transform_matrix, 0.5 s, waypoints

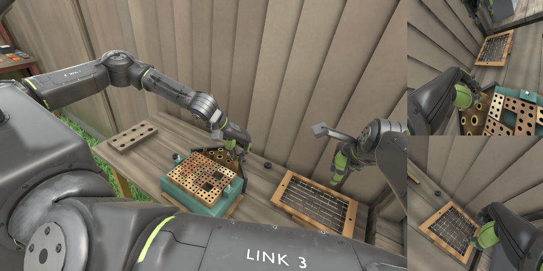R 541 -436 190, -1 0 -100, 99 16 -1, 24, tips 15 20 124, 15 74 126, 6 44 74, -10 40 66, -22 39 59. L 493 -172 133, 4 -4 -100, -72 70 -5, 4, tips 15 -36 124, 24 -53 125, 6 -58 125, -10 -43 56, -22 -41 51. Base. Camera 35 -377 593, 63 48 -60, 61 -79 1
right matrix: -0.164 0.986 -0.007 0.541 0.986 0.164 -0.003 -0.436 -0.002 -0.007 -1.000 0.190; gripper: 0.024; thumb: 0.015 0.020 0.124; index: 0.015 0.074 0.126; middle: 0.006 0.044 0.074; ring: -0.010 0.040 0.066; little: -0.022 0.039 0.059
left matrix: -0.697 -0.716 0.040 0.493 -0.717 0.696 -0.038 -0.172 0.000 -0.055 -0.998 0.133; gripper: 0.004; thumb: 0.015 -0.036 0.124; index: 0.024 -0.053 0.125; middle: 0.006 -0.058 0.125; ring: -0.010 -0.043 0.056; little: -0.022 -0.041 0.051
base: 0.000 0.000 0.000

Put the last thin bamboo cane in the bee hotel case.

right matrix: -0.164 0.986 -0.013 0.541 0.986 0.164 -0.005 -0.436 -0.003 -0.013 -1.000 0.189; thumb: 0.016 0.019 0.124; little: -0.021 0.039 0.059
left matrix: -0.697 -0.716 0.040 0.493 -0.717 0.696 -0.038 -0.172 -0.001 -0.055 -0.998 0.119; gripper: 0.000; thumb: 0.016 -0.046 0.121; index: 0.023 -0.050 0.124; middle: 0.006 -0.052 0.123; ring: -0.011 -0.043 0.055; little: -0.021 -0.041 0.051
